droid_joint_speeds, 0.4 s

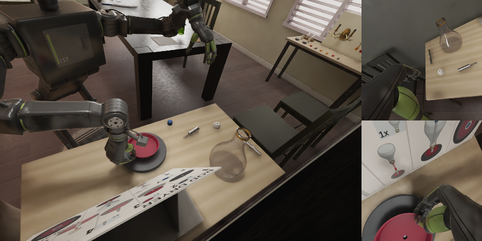R joints 87 27 -92 78 -93 88 -38, 544 -101 824, -1 57 -82, 0 -82 -57, 0, tips 15 40 124, 24 51 126, 5 53 124, -10 43 56, -22 42 51. L joints 80 62 -42 103 71 -98 31, 496 347 1051, 0 0 -100, -100 0 0, 96, tips 15 12 123, 21 -106 124, 4 -106 125, -13 -107 122, -28 -104 102. Torso joints 320. Base. Camera 836 -310 1379, -34 61 -71, 79 60 13

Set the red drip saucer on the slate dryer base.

[-0.03, 0.05, 0.04, -0.03, 0.07, -0.02, -0.08, 1.00, 0.000, 0.000, 0.000, 0.000, 0.000, 0.000, 0.000, 0.000, 0.000, 0.000, 0.000, 0.000, 0.000, 0.000, 0.000, 0.00, 0.00, 0.00, 0.00, 0.00, 0.00, 0.00, 0.00, 0.000, 0.000, 0.000, 0.000, 0.000, 0.000, 0.000, 0.000, 0.000, 0.000, 0.000, 0.000, 0.000, 0.000, 0.000, 0.000, 0.000, 0.000, 0.000]
